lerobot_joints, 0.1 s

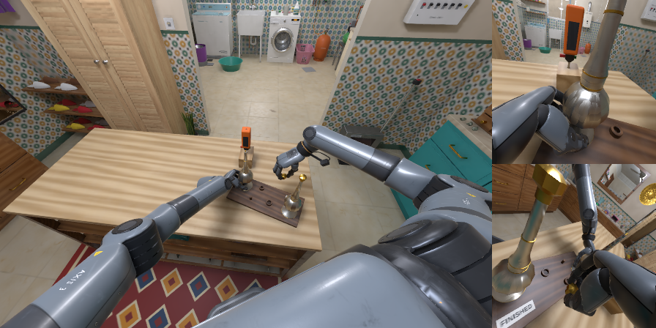R joints 10 68 -21 98 100 -64 -65, 484 -347 139, 0 0 -100, 28 96 0, 15, tips 17 28 123, 25 61 124, 6 59 125, -13 41 58. L joints 55 -3 -79 35 95 -13 24, 582 -199 27, -25 -64 -73, -95 29 7, 24, tips 21 -18 124, 26 -74 125, 6 -44 69, -13 -42 61. Torso joints 783. Base. Camera 117 -27 740, 61 -24 -75, -37 -93 0
{"right_j1.pos": 10.0, "right_j2.pos": 67.6, "right_j3.pos": -21.2, "right_j4.pos": 98.1, "right_j5.pos": 100.1, "right_j6.pos": -64.2, "right_j7.pos": -65.3, "right_grip.pos": 16, "right_thumb_x.pos": 17.1, "right_thumb_y.pos": 28.4, "right_thumb_z.pos": 123.5, "right_index_x.pos": 24.8, "right_index_y.pos": 61.3, "right_index_z.pos": 124.3, "right_middle_x.pos": 5.6, "right_middle_y.pos": 59.3, "right_middle_z.pos": 124.9, "right_ring_x.pos": -13.3, "right_ring_y.pos": 40.7, "right_ring_z.pos": 58.3, "left_j1.pos": 55.0, "left_j2.pos": -3.0, "left_j3.pos": -78.8, "left_j4.pos": 35.0, "left_j5.pos": 94.5, "left_j6.pos": -13.1, "left_j7.pos": 24.3, "left_grip.pos": 25, "left_thumb_x.pos": 21.3, "left_thumb_y.pos": -18.3, "left_thumb_z.pos": 123.9, "left_index_x.pos": 26.0, "left_index_y.pos": -74.2, "left_index_z.pos": 124.5, "left_middle_x.pos": 5.6, "left_middle_y.pos": -44.3, "left_middle_z.pos": 69.2, "left_ring_x.pos": -13.3, "left_ring_y.pos": -41.6, "left_ring_z.pos": 61.1, "t1.pos": 783.4, "forward.pos": 0.0, "left.pos": 0.0, "turn_left.pos": 0.0}

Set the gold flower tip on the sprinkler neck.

{"right_j1.pos": 18.1, "right_j2.pos": 66.3, "right_j3.pos": -22.1, "right_j4.pos": 95.7, "right_j5.pos": 100.7, "right_j6.pos": -70.4, "right_j7.pos": -63.0, "right_grip.pos": 0, "right_thumb_x.pos": 18.1, "right_thumb_y.pos": 41.5, "right_thumb_z.pos": 120.1, "right_index_x.pos": 24.8, "right_index_y.pos": 55.4, "right_index_z.pos": 122.4, "right_middle_x.pos": 5.6, "right_middle_y.pos": 50.9, "right_middle_z.pos": 121.3, "right_ring_x.pos": -13.3, "right_ring_y.pos": 41.6, "right_ring_z.pos": 57.3, "left_j1.pos": 54.4, "left_j2.pos": -7.5, "left_j3.pos": -72.1, "left_j4.pos": 26.7, "left_j5.pos": 98.0, "left_j6.pos": -16.5, "left_j7.pos": 13.3, "left_grip.pos": 10, "left_thumb_x.pos": 17.8, "left_thumb_y.pos": -27.3, "left_thumb_z.pos": 122.0, "left_index_x.pos": 25.8, "left_index_y.pos": -67.4, "left_index_z.pos": 123.7, "left_middle_x.pos": 5.6, "left_middle_y.pos": -44.3, "left_middle_z.pos": 69.3, "left_ring_x.pos": -13.4, "left_ring_y.pos": -41.6, "left_ring_z.pos": 60.6, "t1.pos": 782.5, "forward.pos": 0.0, "left.pos": 0.0, "turn_left.pos": 0.0}
